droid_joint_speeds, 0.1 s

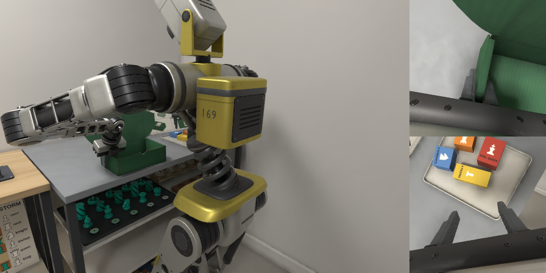R joints 97 57 -110 114 -116 84 111, 453 -305 913, 27 -32 -91, -76 -65 0, 71. L joints 66 36 -91 110 -139 76 79, 462 112 825, 43 -1 -90, -1 -100 0, 9. Torso joints 408. Base. Camera -428 494 1217, 65 -71 -29, -73 -68 3

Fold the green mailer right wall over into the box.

[-0.16, 0.04, 0.12, -1.01, 0.21, 0.03, 0.14, 0.35, 0.00, 0.00, 0.01, -0.02, 0.01, -0.02, -0.03, 1.00, 0.000, 0.000, 0.000, 0.00]
